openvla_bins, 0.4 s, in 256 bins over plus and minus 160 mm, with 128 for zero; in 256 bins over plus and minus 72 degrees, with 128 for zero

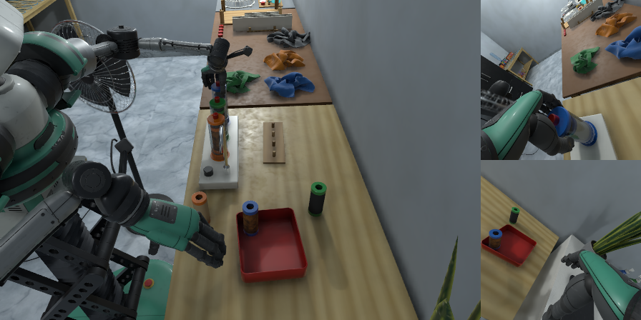R -96 157 587, 4 75 66, 100 -3 -3, 96, tips 15 -12 123, 21 106 124, 4 106 125, -13 107 122, -28 104 102. L -78 -263 1239, 5 74 67, 35 61 -71, 56, tips 15 -10 125, 21 -81 126, 4 -82 126, -12 -83 122, -27 -84 109. Base. Camera 806, -4 -75 -66

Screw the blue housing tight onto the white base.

128 128 128 128 128 128 255 128 128 128 128 128 128 128 128 128 128 128 128 128 128 128 128 128 127 128 122 122 92 132 89 113 127 150 123 128 140 124 128 131 128 128 130 128 128 128 128
